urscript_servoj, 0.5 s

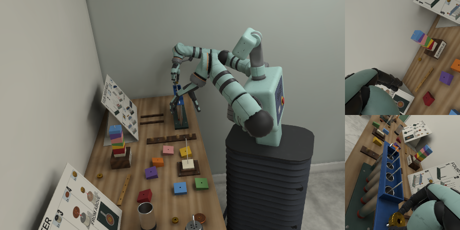R joints 87 57 -55 66 149 -100 -25, 585 -198 1063, -1 2 -100, 8 100 2, 11, tips 12 24 104, 13 56 105, 5 38 53. L joints 100 137 -42 133 152 -125 85, 247 420 1222, -9 20 -98, -93 -37 1, 81, tips 13 10 103, 18 -89 104, 3 -90 105. Torso joints 223. Base. Camera -175 1335 1748, 41 -78 -47, -90 -42 -9
servoj([1.5258, 0.9971, -0.9641, 1.1520, 2.6073, -1.7538, -0.4341]) # right
rq_move(221) # right
set_thumb([0.012, 0.024, 0.104]) # right
set_index([0.013, 0.056, 0.105]) # right
set_middle([0.005, 0.038, 0.053]) # right
servoj([1.7408, 2.3923, -0.7244, 2.3146, 2.6506, -2.1872, 1.4866]) # left
rq_move(0) # left
set_thumb([0.013, 0.010, 0.103]) # left
set_index([0.018, -0.089, 0.104]) # left
set_middle([0.003, -0.090, 0.105]) # left
set_torso([0.223])
set_base([0.000, 0.000, 0.0000])

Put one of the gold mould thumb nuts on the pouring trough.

servoj([1.5038, 0.9923, -0.9607, 1.1592, 2.5885, -1.7338, -0.4498]) # right
rq_move(255) # right
set_thumb([0.014, 0.038, 0.100]) # right
set_index([0.015, 0.044, 0.101]) # right
set_middle([0.005, 0.037, 0.053]) # right
servoj([1.7399, 2.3900, -0.7253, 2.3138, 2.6484, -2.1869, 1.4870]) # left
set_base([0.000, 0.000, -0.0006])
